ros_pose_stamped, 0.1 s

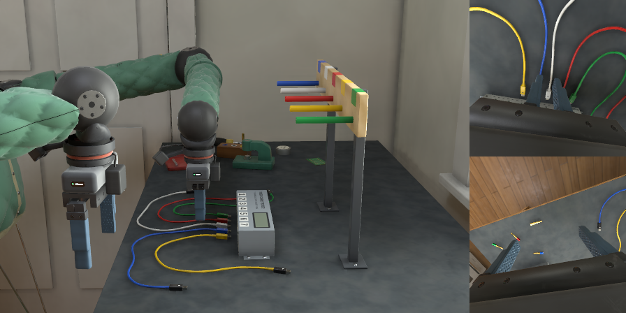R 592 -583 174, 0 0 -100, 0 100 0, 110. L 679 -135 43, 1 0 -100, -6 100 0, 20. Camera 856 -1351 528, -8 96 -28, 100 8 -1
right_pose: {position: {x: 0.5920, y: -0.5834, z: 0.1736}, orientation: {x: 0.000, y: -1.000, z: -0.001, w: 0.001}}
right_gripper: {position: 0.1100}
left_pose: {position: {x: 0.6793, y: -0.1347, z: 0.0431}, orientation: {x: -0.032, y: 0.999, z: -0.001, w: 0.003}}
left_gripper: {position: 0.0197}

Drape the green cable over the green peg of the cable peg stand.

right_pose: {position: {x: 0.5923, y: -0.5830, z: 0.1737}, orientation: {x: 0.000, y: -1.000, z: 0.000, w: 0.001}}
left_pose: {position: {x: 0.6732, y: -0.0822, z: 0.0405}, orientation: {x: -0.028, y: 1.000, z: -0.001, w: 0.002}}
